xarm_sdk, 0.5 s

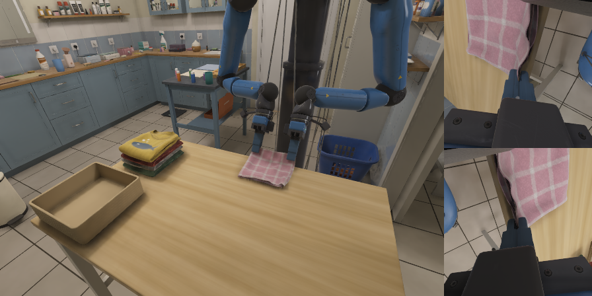R 299 -70 834, 55 0 -84, 84 0 55, 4. L 299 64 834, 55 0 -84, -84 1 -55, 4. Base. Camera 973 153 1284, -74 -41 -53, -46 89 -5
right.set_servo_cartesian([299.1, -69.7, 834.1, 146.7, -0.2, 90.2])
right.set_gripper_position(38)
left.set_servo_cartesian([299.2, 63.6, 833.8, -146.7, 0.0, -90.4])
left.set_gripper_position(37)
base.move(0.0, 0.0, 0.0)

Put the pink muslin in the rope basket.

right.set_servo_cartesian([334.7, -69.2, 893.7, 144.9, 0.0, 89.7])
right.set_gripper_position(4)
left.set_servo_cartesian([333.9, 63.5, 893.0, -144.8, 0.2, -90.1])
left.set_gripper_position(3)
base.move(0.1, -0.1, 0.0)
